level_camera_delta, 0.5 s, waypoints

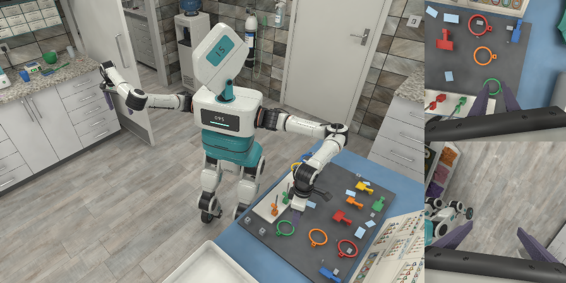R -562 845 1324, 0 100 0, -91 0 41, 128. L 289 953 640, 1 100 -1, -46 -1 -89, 34. Base. Camera 1079, -3 64 77, 100 5 0

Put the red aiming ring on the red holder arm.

R500500500500500500500 L611546433500407501500 B500500500
